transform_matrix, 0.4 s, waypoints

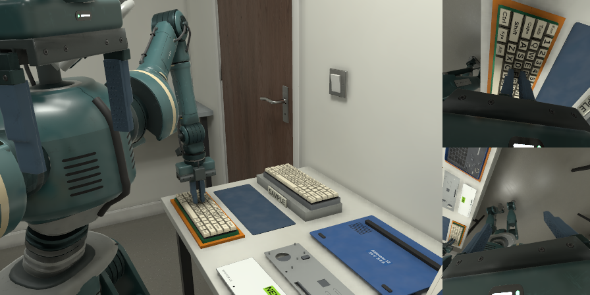R 330 -254 492, 0 0 -100, 0 -100 0, 110. L 32 480 46, 1 1 -100, 69 72 1, 12. Base. Camera 608 -537 599, -41 85 -32, 91 41 -6
right matrix: 1.000 0.000 0.000 0.330 0.000 -1.000 0.000 -0.254 0.000 0.000 -1.000 0.492; gripper: 0.110
left matrix: -0.719 0.695 0.010 0.032 0.695 0.719 0.008 0.480 -0.002 0.013 -1.000 0.046; gripper: 0.012
base: 0.000 0.000 0.000

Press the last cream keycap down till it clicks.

left matrix: -0.719 0.694 0.009 0.032 0.695 0.719 0.008 0.480 -0.001 0.012 -1.000 0.044; gripper: 0.007
